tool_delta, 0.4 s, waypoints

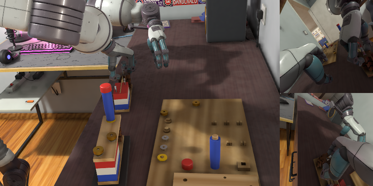R -119 572 1258, 1 100 0, 75 -1 67, 23, tips 25 28 133, 25 87 136, 9 56 79. L 30 535 1277, 8 90 -42, -17 43 89, 60, tips 21 -18 153, 30 -98 154, 6 -99 154. Base. Camera 634, -4 46 89, 100 10 0

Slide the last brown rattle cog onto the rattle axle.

R499501447500500500511t499491504i498509501m500499506 L500500500500500500499t500500500i500500500m500501500 B500500500
